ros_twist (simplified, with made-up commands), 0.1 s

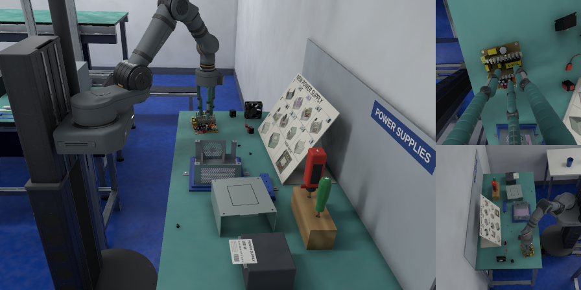R 432 358 62, 0 0 -100, 75 66 0, 36. Base. Camera 400 -1067 688, 5 87 -48, 100 -4 3

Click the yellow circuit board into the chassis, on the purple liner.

twist: {linear: {x: -0.001, y: 0.000, z: -0.029}, angular: {x: 0.00, y: 0.00, z: 0.00}}
gripper: {position: 0.036}
cmd_vel: {linear: {x: 0.000, y: 0.000}, angular: {z: 0.00}}
